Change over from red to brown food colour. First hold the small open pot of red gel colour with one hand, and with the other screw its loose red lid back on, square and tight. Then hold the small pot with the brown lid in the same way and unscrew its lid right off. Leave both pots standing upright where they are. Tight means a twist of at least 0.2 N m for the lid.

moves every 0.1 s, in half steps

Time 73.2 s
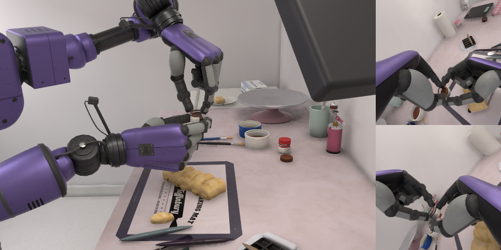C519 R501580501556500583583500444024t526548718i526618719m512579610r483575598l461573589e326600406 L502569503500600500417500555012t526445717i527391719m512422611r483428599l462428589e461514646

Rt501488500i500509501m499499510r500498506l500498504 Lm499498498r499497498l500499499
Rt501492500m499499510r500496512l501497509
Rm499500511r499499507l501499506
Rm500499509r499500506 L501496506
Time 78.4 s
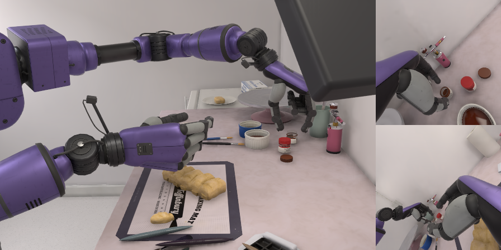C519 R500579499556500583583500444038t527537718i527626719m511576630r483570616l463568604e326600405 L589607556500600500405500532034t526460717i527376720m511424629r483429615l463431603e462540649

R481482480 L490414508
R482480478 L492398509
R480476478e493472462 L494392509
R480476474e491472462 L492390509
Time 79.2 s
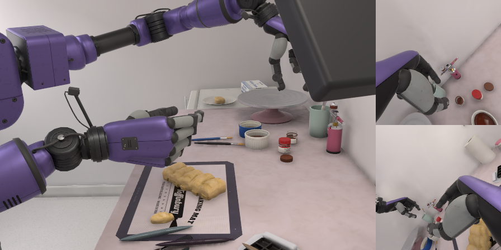C519 R493571490556501583583500444038t527537718i527626719m511576630r483570616l463568604e321594392 L589569556500600500405500532034t526460717i527376720m511424629r483430615l463432604e462519646

R493490493e498488487 L495462507
Re501490494 L493478505
hold
L497500508
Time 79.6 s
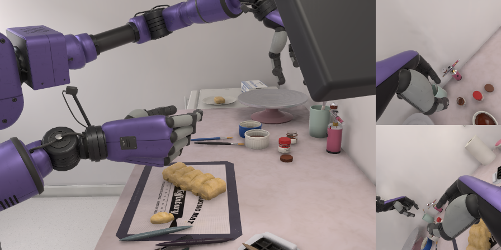C519 R493570489556501583583500444038t527537718i527626719m511576630r483570616l463568604e320593390 L589565556500600500405500532034t526460717i527376720m511424629r483430615l463432604e462516645

hold
hold
hold
L495496505
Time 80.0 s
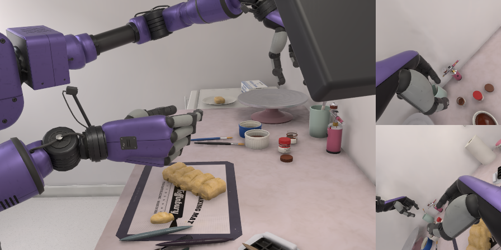C519 R493570489556500583583500444038t527537718i527626719m511576630r483570616l463568604e320593390 L589565556500600500405500532034t526460717i527376720m511424629r483430615l463432604e462516645

L493496505
hold
hold
hold
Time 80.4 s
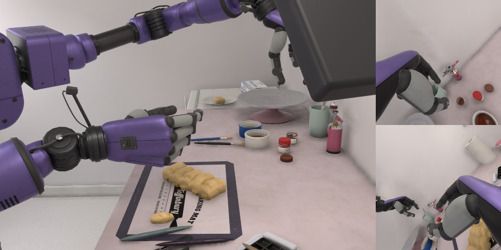C519 R493570489555500583583500445038t527537718i527626719m511576630r483570616l463568604e320593390 L589565556500600500405500532034t526460717i527376720m511424629r483430615l463432604e462516645

hold
hold
hold
hold
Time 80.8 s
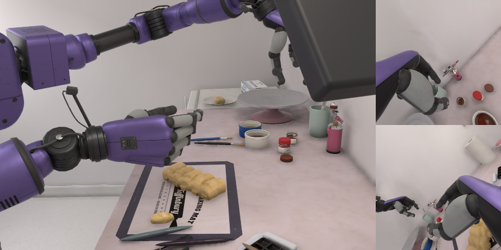C519 R493570489555500583583500445038t527537718i527626719m511576630r483570616l463568604e320593390 L589565556500600500405500532034t526460717i527376720m511424629r483430615l463432604e462516645

hold
hold
hold
hold
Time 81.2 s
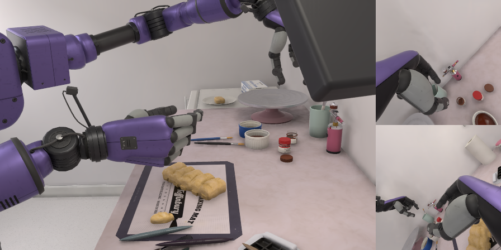C519 R493570489555500583583500445038t527537718i527626719m511576630r483570616l463568604e320593390 L589565556500600500405500532034t526460717i527376720m511424629r483430615l463432604e462516645

hold
hold
hold
hold
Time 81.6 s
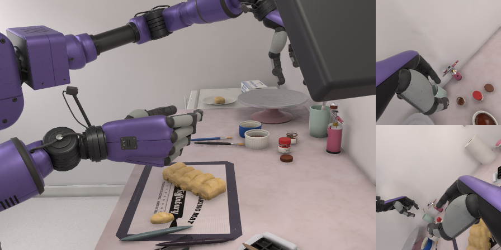C519 R493570489555500583583500445038t527537718i527626719m511576630r483570616l463568604e320593390 L589565556500600500405500532034t526460717i527376720m511424629r483430615l463432604e462516645

done
